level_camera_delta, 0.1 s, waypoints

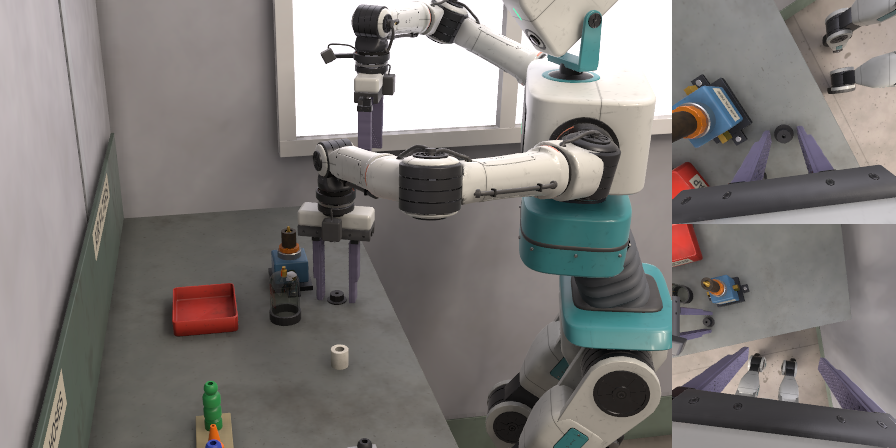R 65 549 1644, 0 100 0, 20 0 98, 128. L -5 733 1394, 0 100 0, 98 0 -22, 48. Camera 748, 0 39 92, 100 1 0

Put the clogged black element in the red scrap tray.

R500500500 L498472501499513501500
